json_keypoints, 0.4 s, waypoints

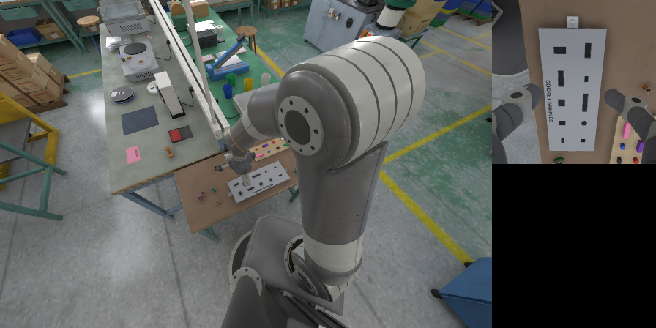R 320 321 177, 0 0 -100, 73 69 0, 70, tips 0 -48 176, 30 124 157, 0 45 178, -30 124 157. Base. Head 20 60. Camera 3 180 884, 47 17 -87, 34 -94 0
{"arm": {"points": [319.8, 320.5, 297.4, 287.1, 289.7, 177.3, 352.9, 351.6, 177.5], "thumb": [0.0, -48.2, 176.0], "index": [30.3, 124.4, 156.9], "middle": [0.0, 45.4, 178.2], "ring": [-30.3, 124.4, 156.9]}, "base": [0.0, 0.0, 0.000], "head": [0.351, 1.048]}

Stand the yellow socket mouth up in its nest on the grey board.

{"arm": {"points": [314.8, 324.5, 296.8, 283.4, 292.2, 176.7, 346.7, 356.6, 176.8], "thumb": [0.0, -47.8, 176.0], "index": [30.3, 124.7, 156.6], "middle": [0.0, 46.0, 178.1], "ring": [-30.3, 124.7, 156.6]}}
